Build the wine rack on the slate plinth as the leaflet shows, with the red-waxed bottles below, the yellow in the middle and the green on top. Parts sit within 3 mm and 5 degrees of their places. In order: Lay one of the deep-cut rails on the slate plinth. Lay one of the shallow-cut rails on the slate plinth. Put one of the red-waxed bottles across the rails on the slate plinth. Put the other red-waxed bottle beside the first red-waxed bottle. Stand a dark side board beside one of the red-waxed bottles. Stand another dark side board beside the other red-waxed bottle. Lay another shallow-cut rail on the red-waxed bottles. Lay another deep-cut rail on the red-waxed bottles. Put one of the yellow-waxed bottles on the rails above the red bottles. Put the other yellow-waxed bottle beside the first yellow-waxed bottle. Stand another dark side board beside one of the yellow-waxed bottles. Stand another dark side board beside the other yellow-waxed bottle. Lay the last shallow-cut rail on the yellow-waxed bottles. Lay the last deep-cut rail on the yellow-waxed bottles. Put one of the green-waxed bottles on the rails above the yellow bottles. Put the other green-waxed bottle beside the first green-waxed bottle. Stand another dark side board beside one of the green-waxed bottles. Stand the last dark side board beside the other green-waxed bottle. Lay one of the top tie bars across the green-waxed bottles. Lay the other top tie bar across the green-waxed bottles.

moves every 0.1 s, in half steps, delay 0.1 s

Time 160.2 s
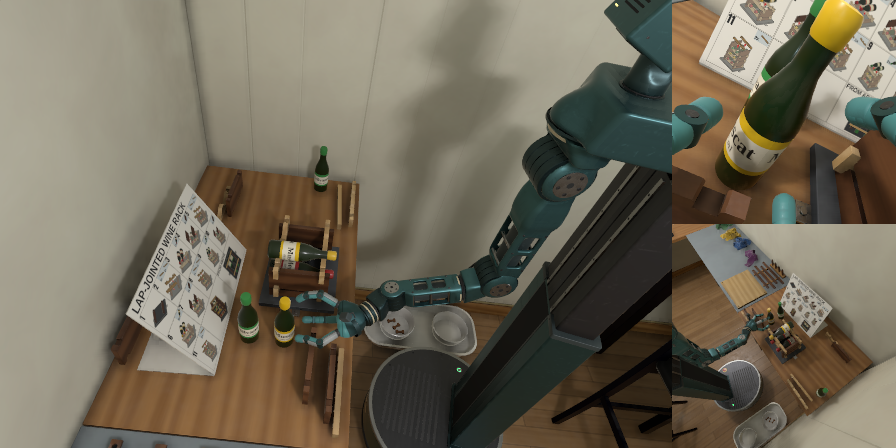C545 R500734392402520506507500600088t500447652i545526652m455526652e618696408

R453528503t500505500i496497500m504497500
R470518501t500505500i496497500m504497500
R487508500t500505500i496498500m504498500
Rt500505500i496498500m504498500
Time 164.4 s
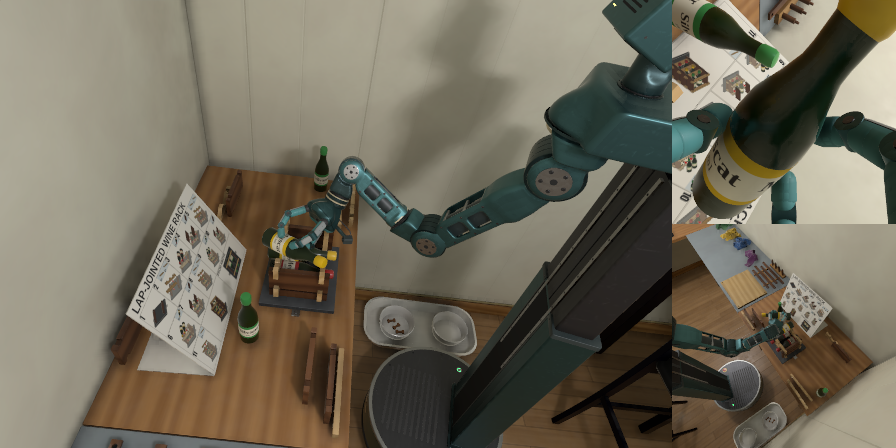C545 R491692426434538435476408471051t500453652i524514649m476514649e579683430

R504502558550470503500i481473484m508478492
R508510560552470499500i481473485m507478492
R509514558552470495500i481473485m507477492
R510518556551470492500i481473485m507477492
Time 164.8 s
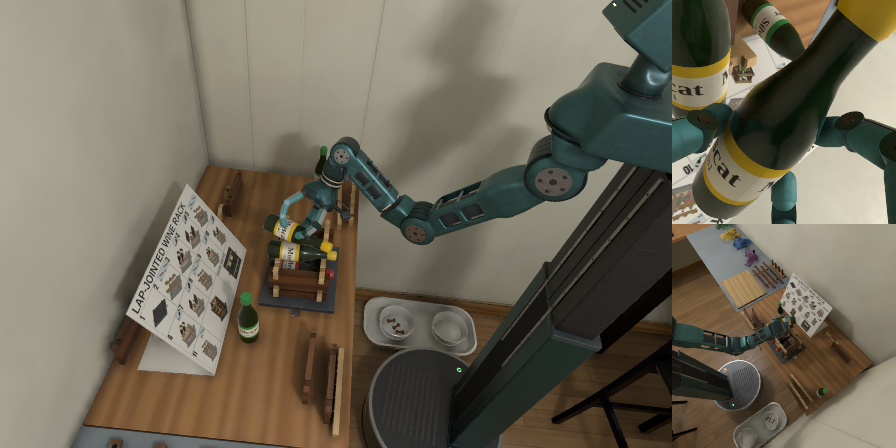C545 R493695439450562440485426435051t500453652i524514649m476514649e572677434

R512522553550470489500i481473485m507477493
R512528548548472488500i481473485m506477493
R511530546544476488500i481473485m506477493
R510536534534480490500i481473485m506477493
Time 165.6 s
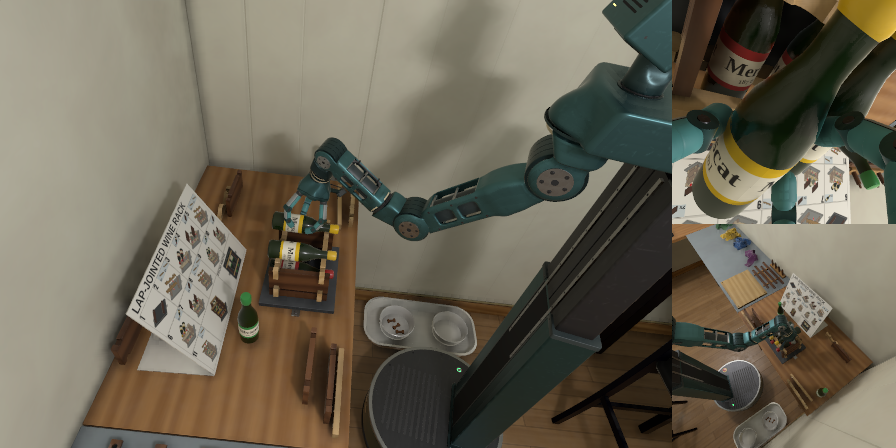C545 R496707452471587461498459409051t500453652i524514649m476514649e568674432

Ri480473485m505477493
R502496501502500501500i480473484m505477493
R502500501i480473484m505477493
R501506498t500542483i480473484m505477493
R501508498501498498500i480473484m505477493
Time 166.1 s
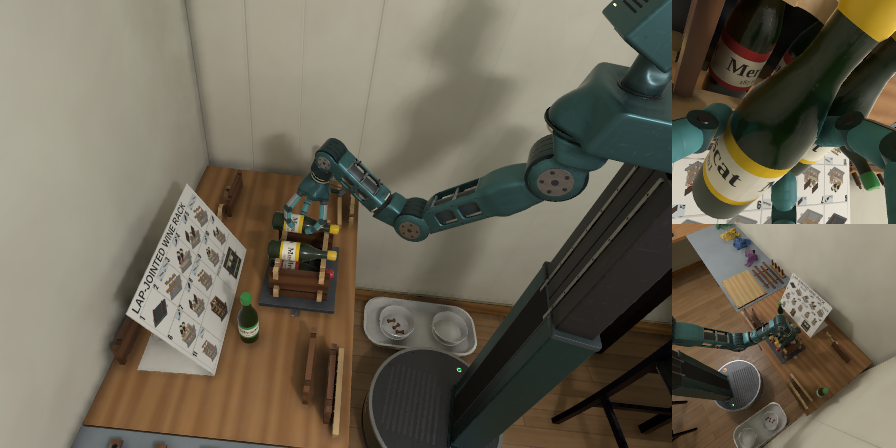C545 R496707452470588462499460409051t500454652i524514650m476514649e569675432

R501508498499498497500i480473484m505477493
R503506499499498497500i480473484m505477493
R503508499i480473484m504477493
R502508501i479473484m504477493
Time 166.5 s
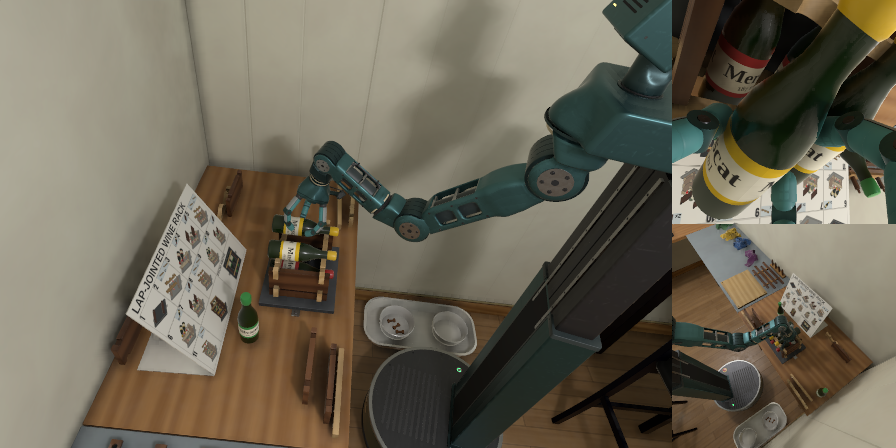C545 R496709452473588461499459409051t500454652i524514650m476514649e568675432

R500508500i479473484m504477494
R500508500i479473484m504478494
R502508501i479473484m504478494
R502508501i479473484m504478494
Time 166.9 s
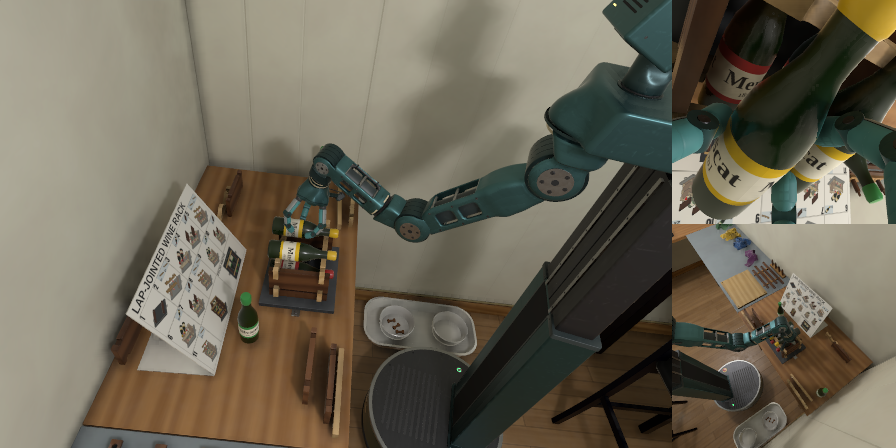C545 R496712452473588461499459409051t500454652i524514650m476514649e569675432

R502508501i479473484m504478494
R501508498i479473484m504478494
R501508498i479473484m504478494
R500508500i479473484m503478494
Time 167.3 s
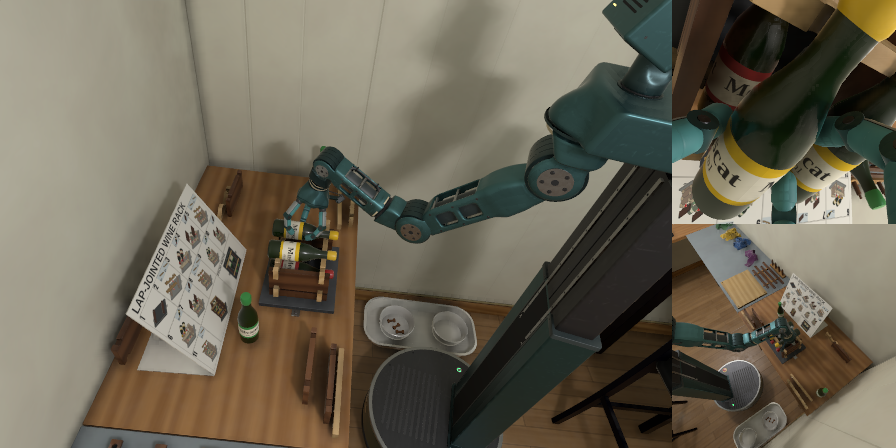C545 R496714452473588461499459409051t500454652i524514650m476514649e569676432

R502508501i479473484m503478494
Ri479473484m504478494
Ri479473484m504478494
Ri479473484m504478494
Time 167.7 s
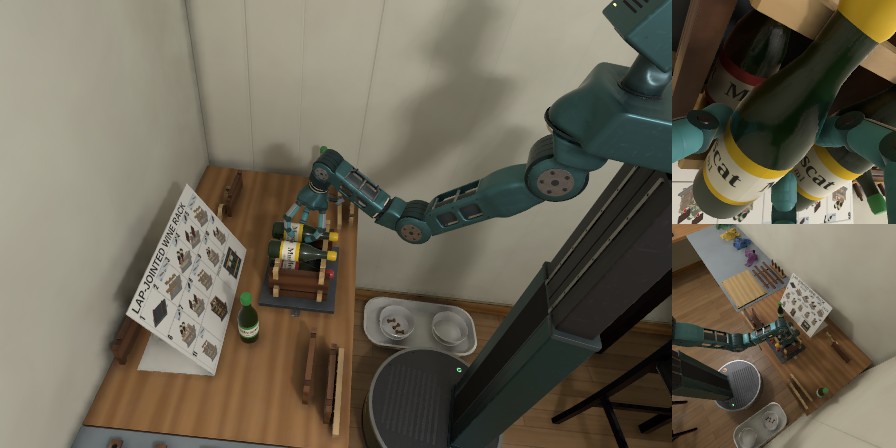C545 R496715452473588461499459409051t500454652i524514649m476514649e570676432

Ri479473484m504478494
R500502500t501533489i480482488m505485496
Rt500512498i494493497m502495499
R501504498t500499500i500500501m499500500
Rt500499500i501501500m499501500
Rt500499500i501501500m498501500
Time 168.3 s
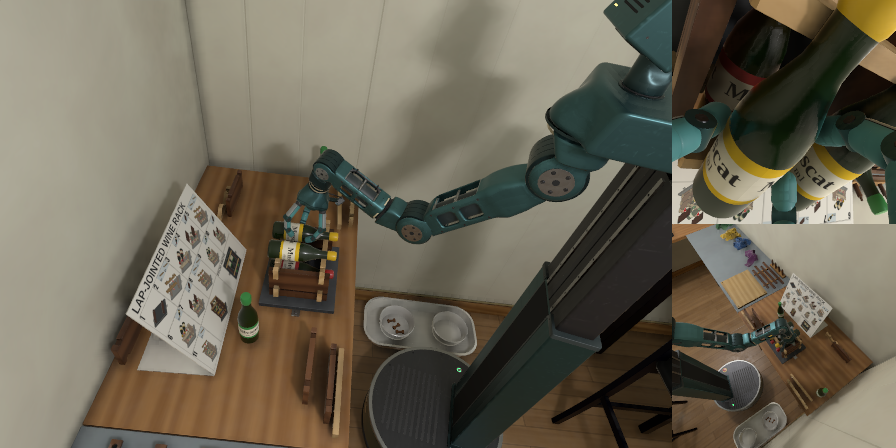C545 R496715452472588461499459409055t500451652i525515650m475514649e570676431

Rt500499500i502501500m498501500
Rt500496500i507504501m492505501
R501500503t500490500i519511501m480511502
R501496507t500492501i519511502m477513503
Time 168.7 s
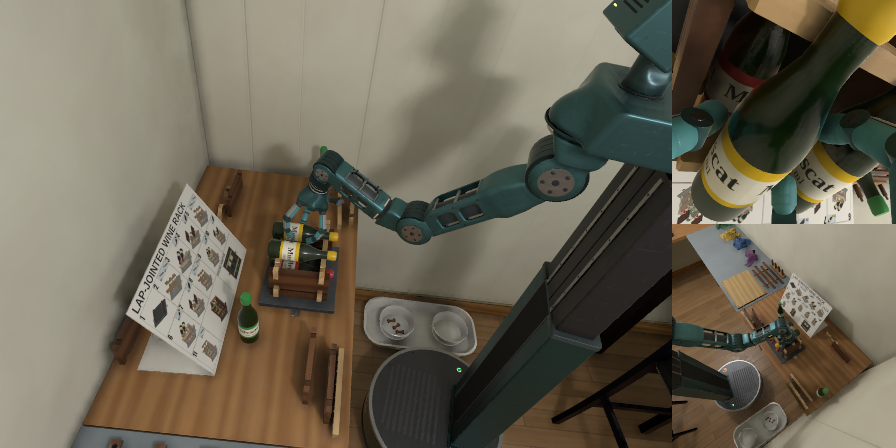C545 R497716452473588461499459409068t500447652i532518651m468519650e570676431

R501484507t500497500i513508501m486508502
R502472505t500501500i505503501m496502501
R504456504t500503500
R506450505t500503500
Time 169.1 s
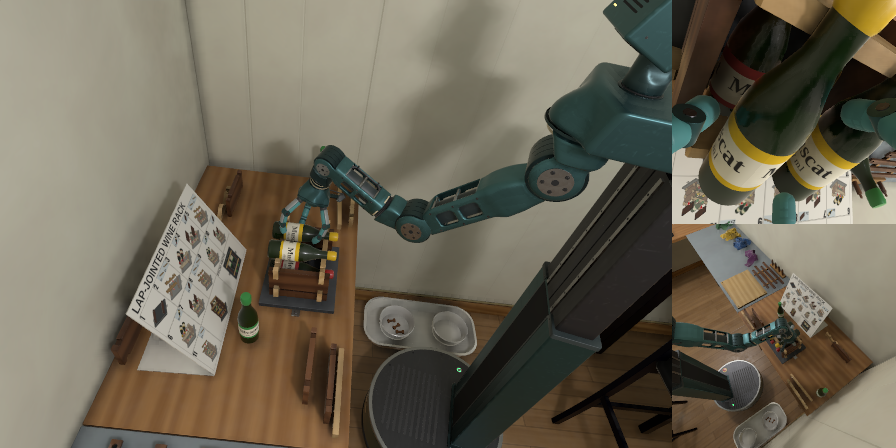C545 R497711453472588461499459409090t500444652i545526652m455526652e569675433

R504466504t500504500
R501488503
hold
hold
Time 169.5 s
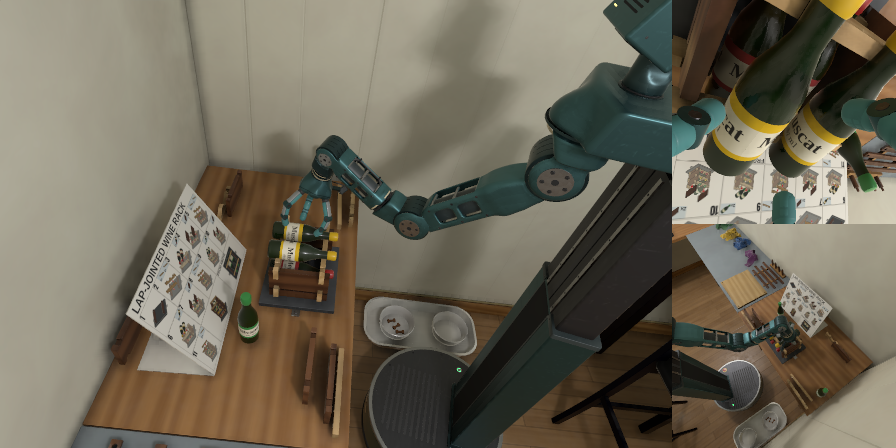C545 R497706454472588461499459409088t500448652i545526652m455526652e568674433

R502486487507490499500t500503500i498499500m502499500
R503474472515480501500t500508500i493496500m507496500
R505466449523470503500t500512500i490494500m510494500
R510468431528460503500t500512500i490494500m510494500
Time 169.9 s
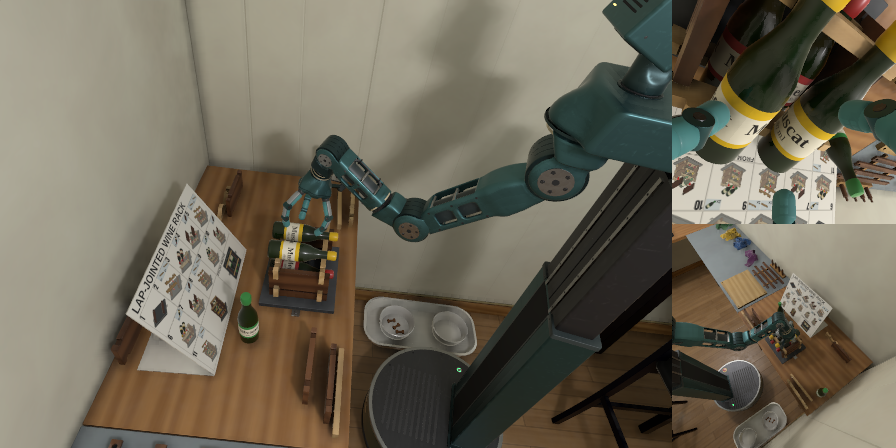C545 R498702448476591467511468406075t500454652i540523652m460523652e568675429

R511478411528452503500t500512500i490494500m510494500
R514496397524446501500t500501500i499499500m501499500
R514510388521444502500t500510498i487493497m513493497
R514522384518442500500t500502500i498499500m502499500
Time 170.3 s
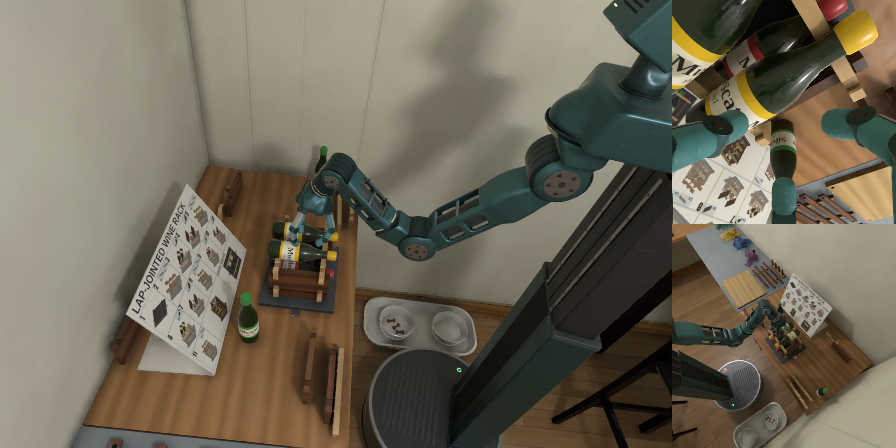C545 R501700428485596477546486412057t500463652i532519652m468518652e571680417

R515530382516442499500t500505500i496498500m504498500
R515536380517442497500t500507498i491495497m509495497
R516540378516442499500t500520493i476486489m524486489
R517542377514442498500t500503499i497498499m503498499
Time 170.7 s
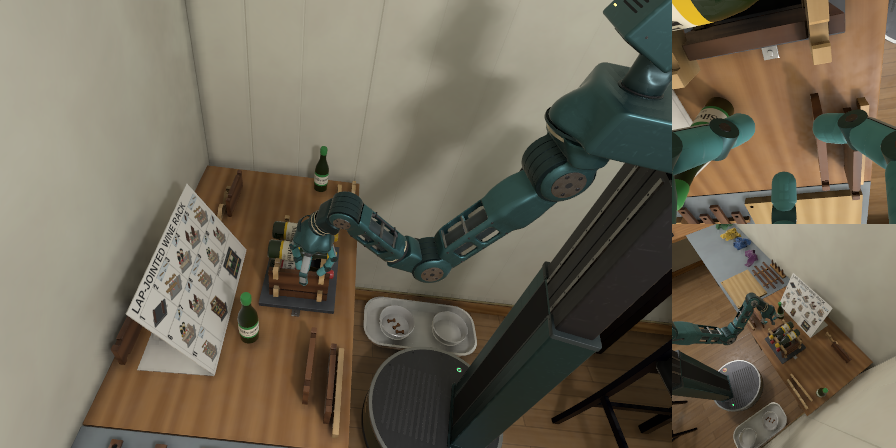C545 R505707403494599486579496438031t500475650i520512649m480511649e577685405

R517546377514442498500t500494503i508504504m492505504
R518550379514442498500
R517554390512448499500
R516558405511454501500
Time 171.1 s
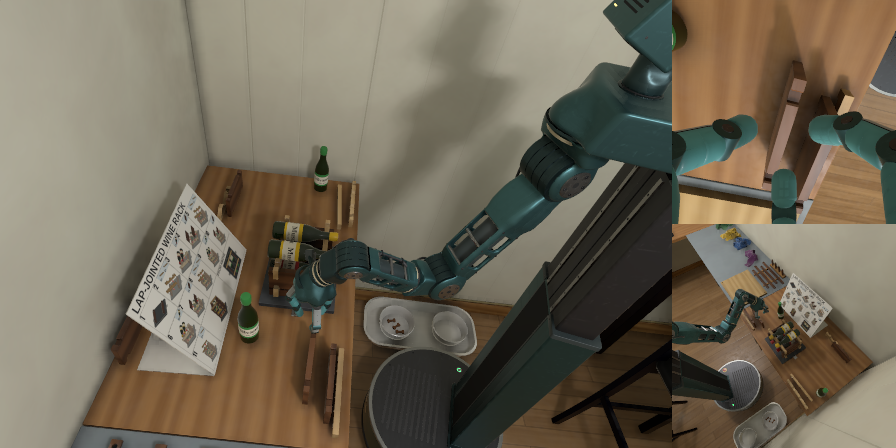C545 R509719376500600497598499479046t500469653i527516653m473516653e583687396

R512556432506466501500t500499500
R507548459504480500500
R502528483502490501500
R500510496
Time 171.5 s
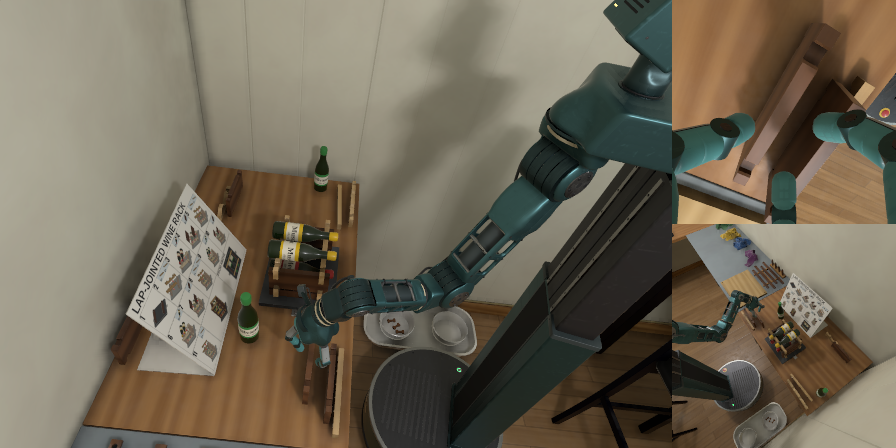C545 R510727368500600501600500493047t500468653i527516653m472516653e586688393

hold
R499500502498502499500
hold
hold
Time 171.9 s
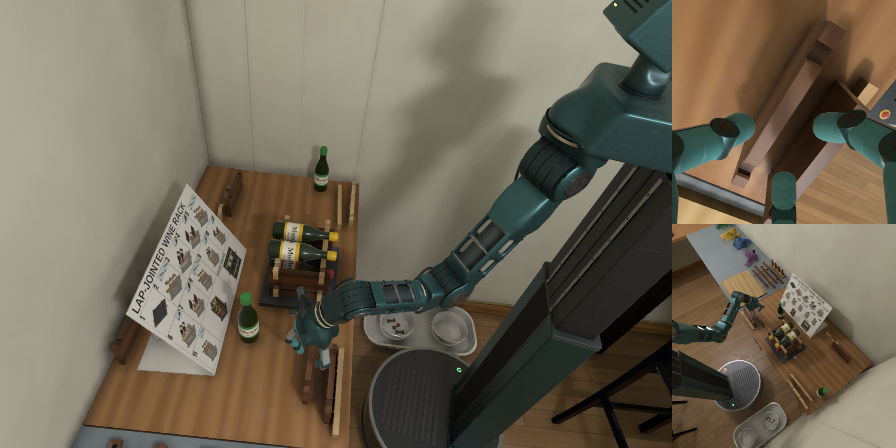C545 R510728368500600500600500493047t500468653i527516653m472516653e586688393

R500520500t500503500i497498500m503498500
R500542500t500505500i495497500m505497500
R502556501t500505500
R500554500t500505500i495497500m505497500
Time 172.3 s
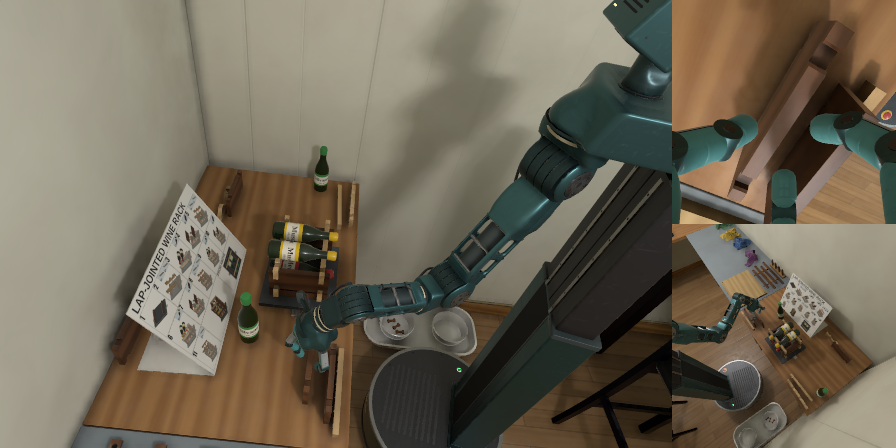C545 R510735368500600500600500492039t500472653i524514653m476514653e587688394

R499544502t500505500i495497500m505497500
R499530502t500505500i495497500m505497500
R500516500t500505500i495497500m505497500
Rt500505500i495497500m505497500
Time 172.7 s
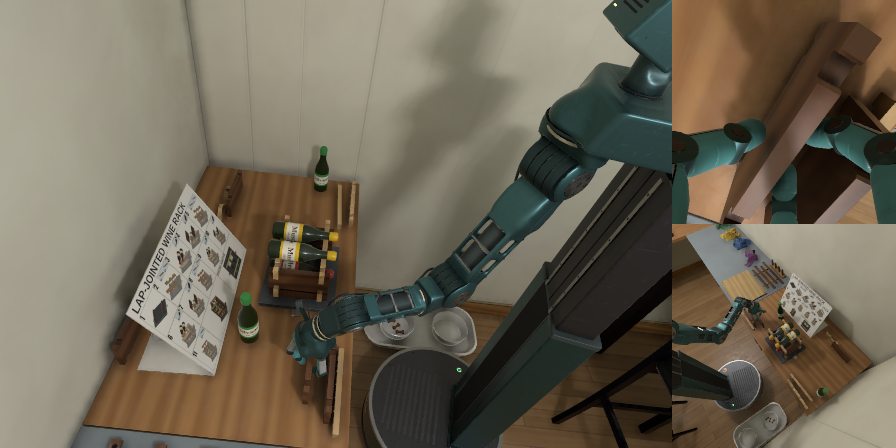C545 R510742368500600500600500492026t500478653i518511653m481511653e588689394

Rt500505500i495497500m505497500
Rt500505500i495497500m505497500
Rt500500499i499499499m506497499
Rt500500499m506496499
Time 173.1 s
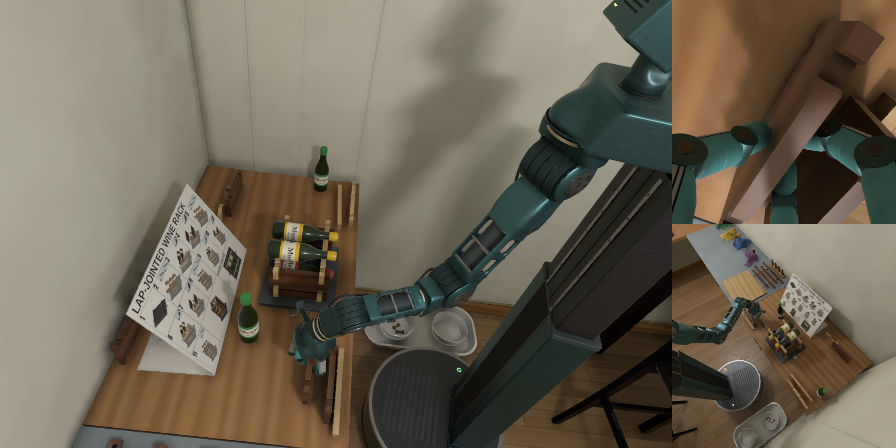C545 R510742368500600500600500492019t500480653i515509653m486508653e588689394

Rm507496499
Rm504498499
Rt500514494i484491492m516491490
Rt500527485i470483478m529483476
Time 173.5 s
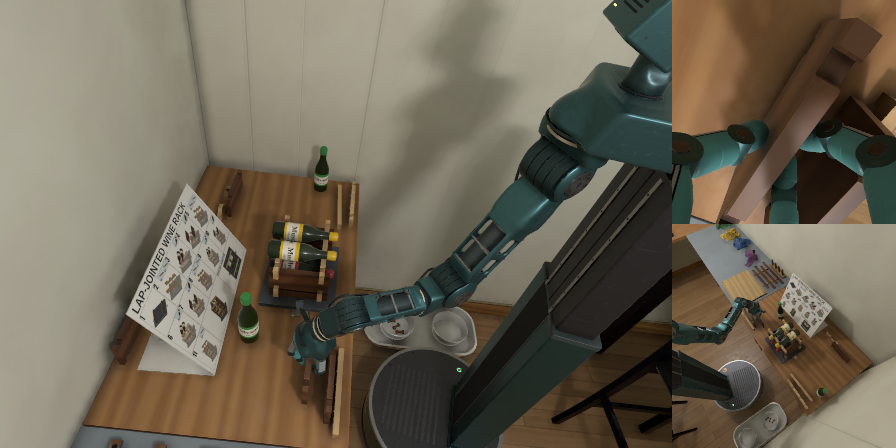C545 R510742368500600500600500492015t500480653i513507652m490506653e588689394

Rt500535477i463479466m537479463
Rt500537475i471483473m532481469
Rt500537476i473484475m530482471
Rt500536477i474484476m529482472
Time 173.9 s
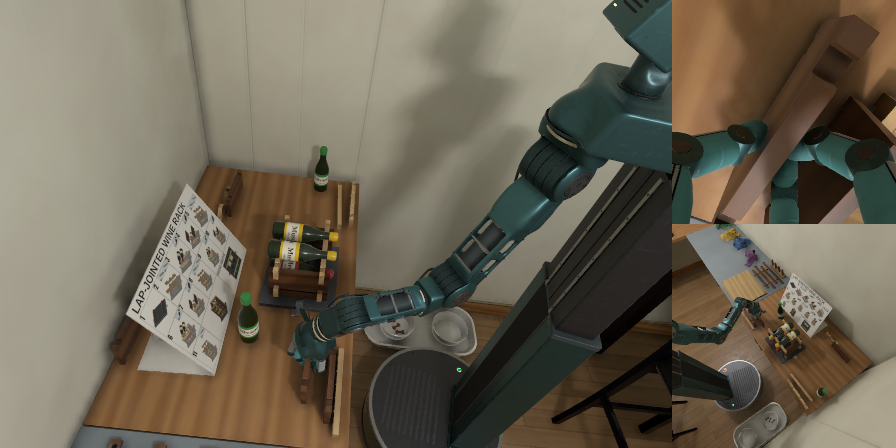C545 R510742368500600500600500492006t500479653i506503648m495503650e588689394

Ri474483476m529481472
Rt500536476i474483476m528481472
R500496500i475483476m528481472
R500482500i475482476m528480472
R499466502i475482476m527480472
R497442505500502500500i475482476m527480472
R493424514502506501500i476481477m527479473
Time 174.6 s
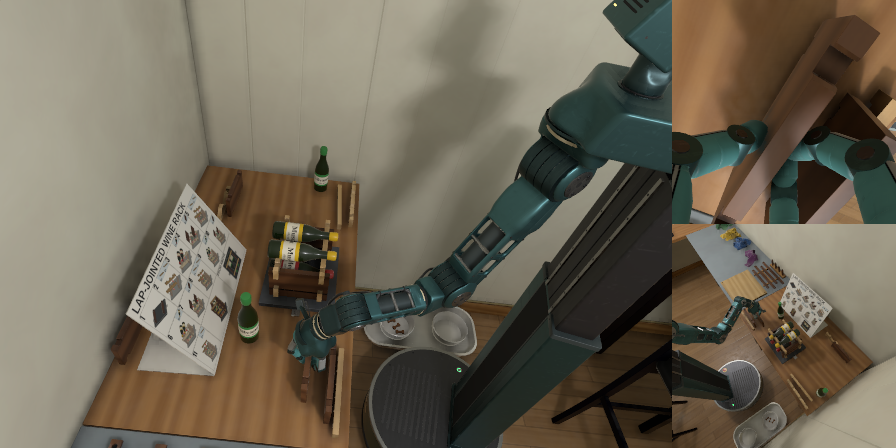C545 R510735369500600500600500492006t500479653i506503648m495503650e587688394

R481408538503518504500i476481477m526479473
R469402561504528504500i476481477m526479473
R464404580504536504500t500537475i477481477m526478473
R461410590506542505500i477481477m526478473
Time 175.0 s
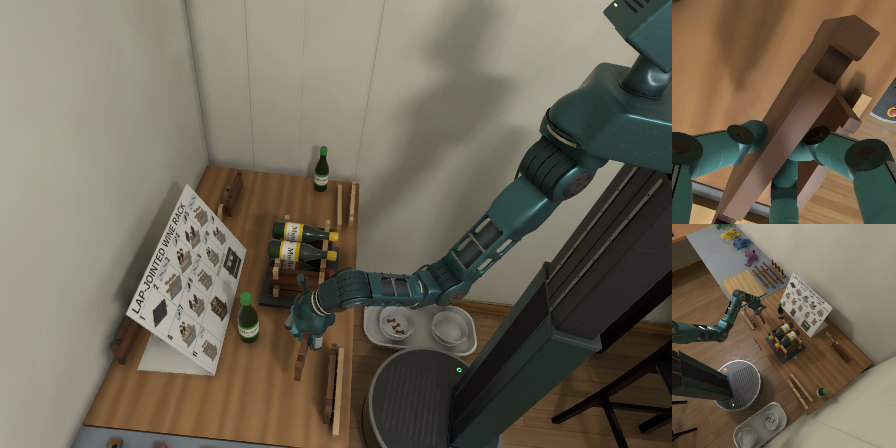C545 R505716380497600503597503474006t500479653i506503648m495503650e580685394

R467418597506546505500i477481478m525478473
R472424605505548503500i478480478m525478473
R482434612504552502500i478480478m525478474
R490444618504554502500i478480479m524478474
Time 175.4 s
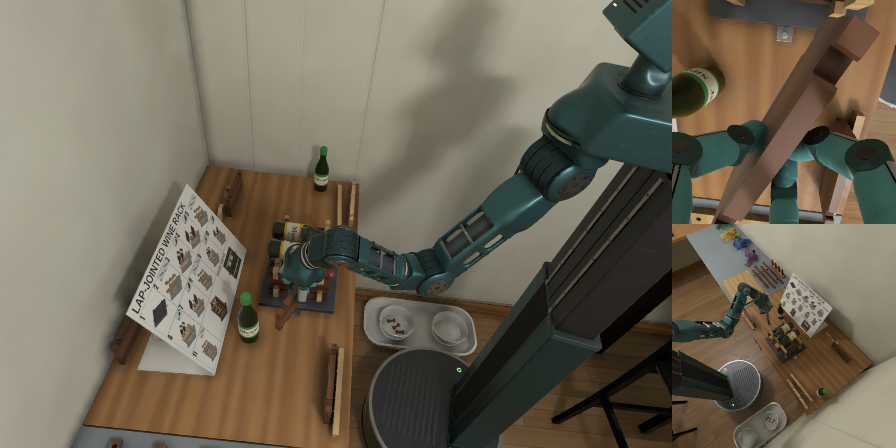C545 R499701399496600506584507447006t500479653i506503648m495503650e570679399

R498454624502556501500i479480479m524478474
R501460628501558503500i479480479m524477474
R504470630499560502500t500537474i479480479m524477474
R506478631498560504500i480480480m523477475
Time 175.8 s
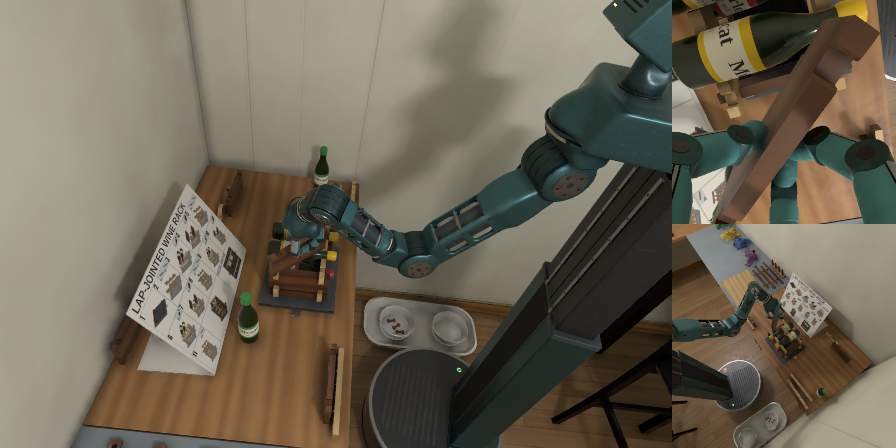C545 R498692425497600508555508417006t500479653i506503648m495503650e562674409

R507490629498558504500i480480480m523477475
R508502627498558504500i480480480m523477475
R508522618498554504500i481480480m522477475
R507538602497548501500i481480481m522477476
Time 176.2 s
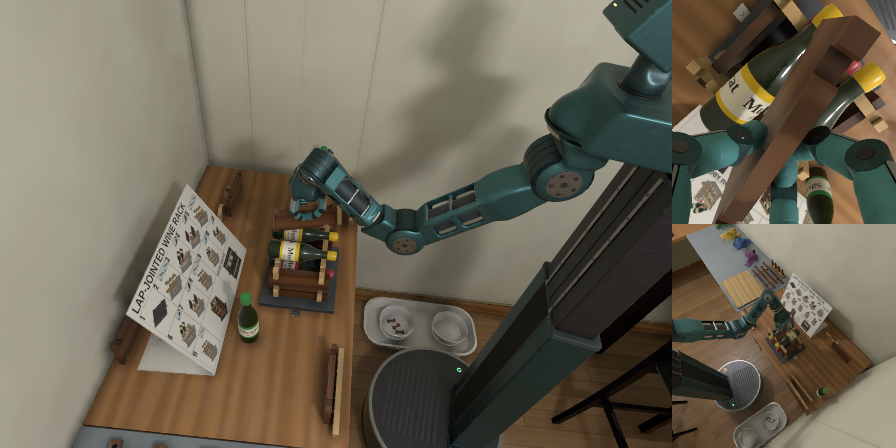C545 R500691452498600506515506401006t500479652i506503648m495503650e559669422

R505548565496532498500i481479481m522476476
R504546533497516496500t500538474i482479481m521476476
R502530510499506497500i482479482m521476477
Ri482479482m521476477
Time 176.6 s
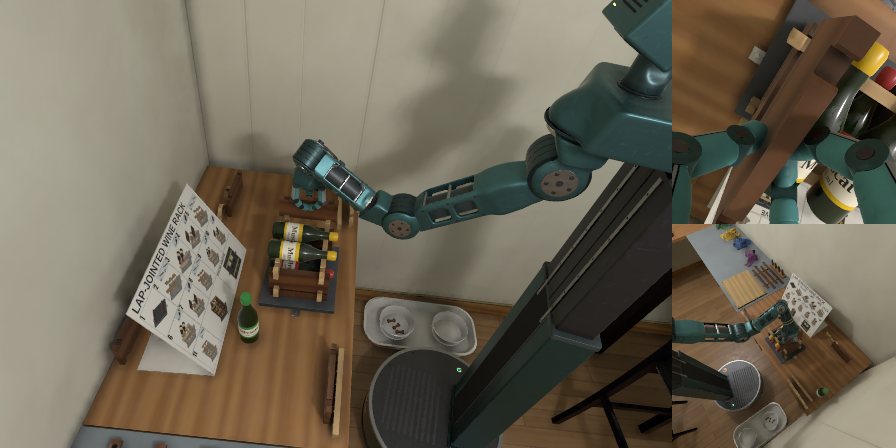C545 R501701465501600504495504400006t500479652i506503648m495503650e558667427

Ri483479482m521476477
R500498500i483479482m520476477
Rt500538473i483479482m520475477
R499504502i484479483m520475477
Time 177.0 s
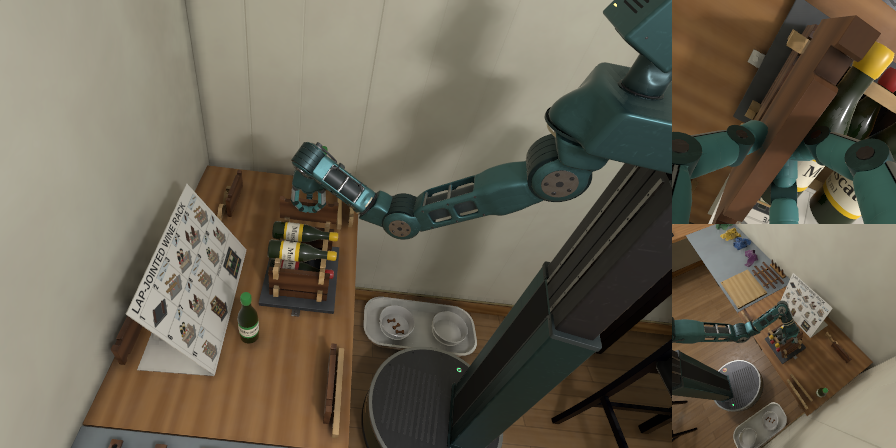C545 R501701465501600504495504400006t500479652i506503648m495503650e559668427

R498508499497500501500i484479483m519475478
R498510499495500502500i485479483m519475478
R497510501495500502500i485479484m519475478
R499510502i485478484m519475478
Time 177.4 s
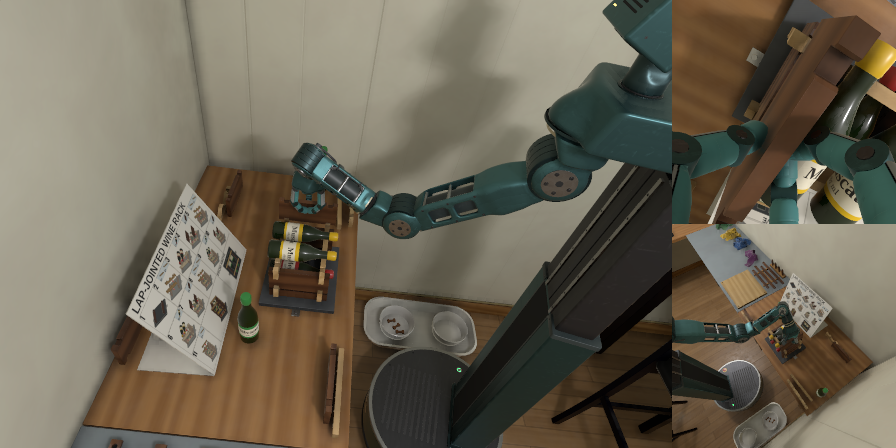C545 R500703465500600501495501400006t500479652i506503648m495503650e559668428

R500510500i485478484m519475478
R500510500i486478484m518475479
R500510500i486478484m518475479
R501510498t500538472i486477484m518475479
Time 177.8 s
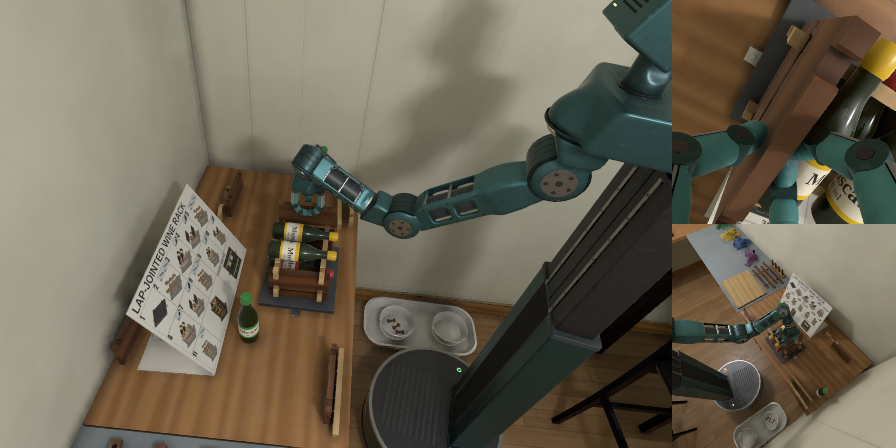C545 R500705465500600501495501400006t500479652i506503648m495503650e559668428

R500514500i487477484m518476479
R500514500i487477484m518476479
R500512500i487477485m518476479
R500506500i487477485m518476479
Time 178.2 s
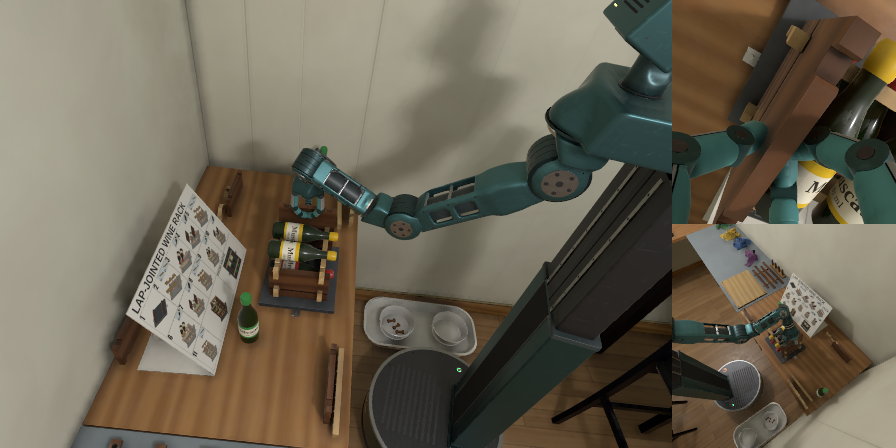C545 R500708465500600501495501400006t500479652i506503648m494503650e560669427

Ri487477484m518476479
Ri487477484m518476479
Ri487477484m518476479
R500502500t500531481i487485489m517483485
Rt500511495i496494497m505493496
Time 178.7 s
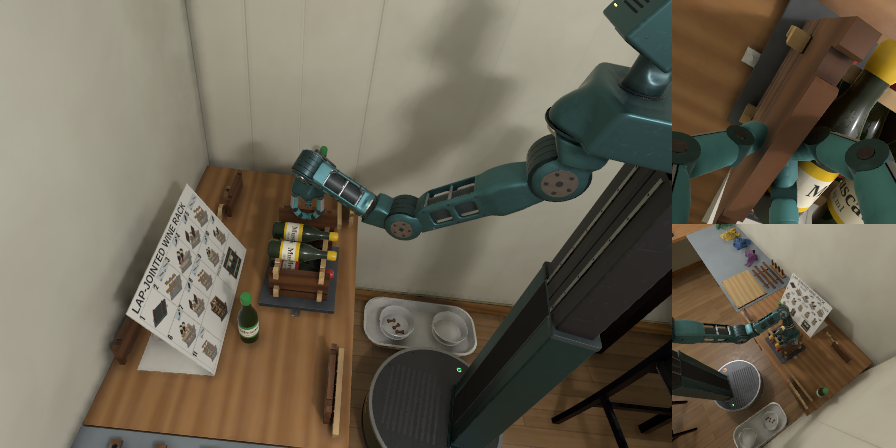C545 R500708465500600501495501400006t500479652i506503648m495503650e560669427

R500504500t500499500i501500500m499500500
Rt500499500i501501500m499501500
Rt500499500i502501500m498501500
Rt500499500i502501500m498501500
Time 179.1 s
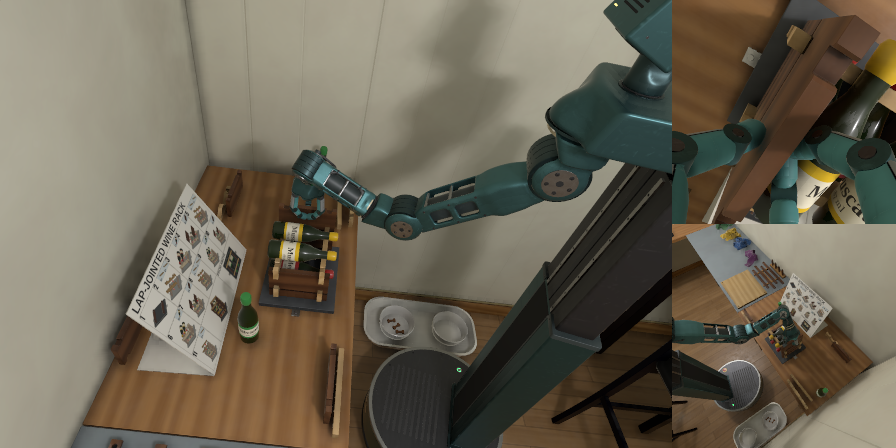C545 R500708465500600501495501400011t500476652i508505649m493504650e560669427

R500498500t500495499i507504500m493504500
R500484500t500488499i518510502m481511501
R499468502t500487500i518511503m480511502
R500448504t500493501m486508502
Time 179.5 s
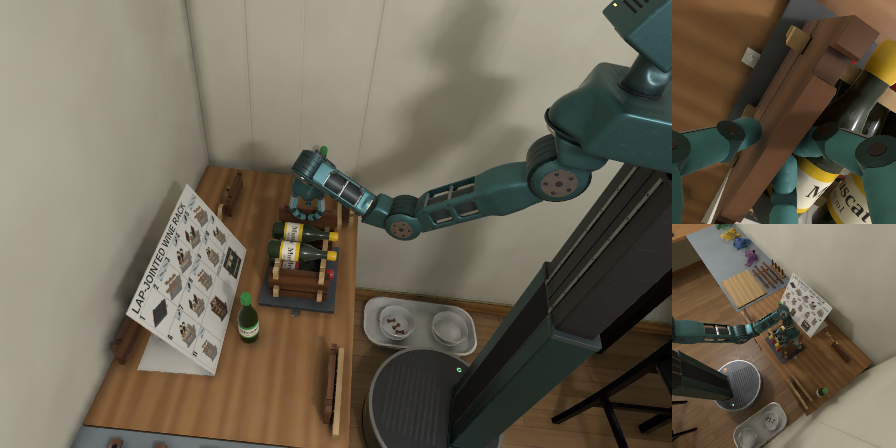C545 R500707465500600501495501400031t500469652i517510650m483510651e559668428

R504438513498496499500t500500501
R513452549497486501500t500504500i502501501
R522482585496476503500t500504500
R528526601497470501500
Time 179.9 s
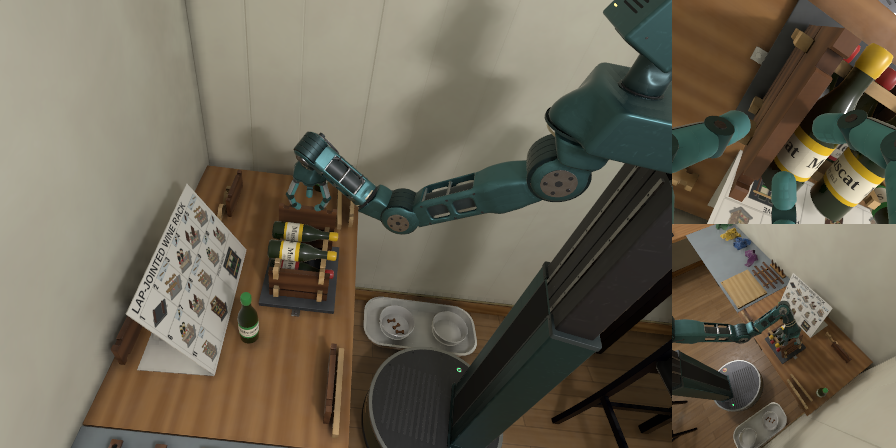C545 R502697471500600500501500400048t500466652i527516652m473516652e559666434

R528562597498466499500
R528586586500466500500
R527594576502468501500
R525592566502472501500
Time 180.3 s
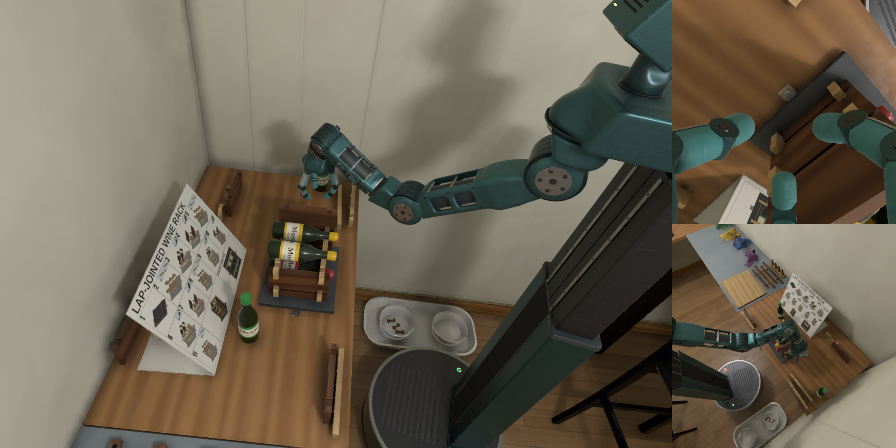C545 R508709491500600498525498403046t500468652i527516652m473516652e567669442

R521584555502474501500
R518568545504478502500
R513550531504484502500
R508528515
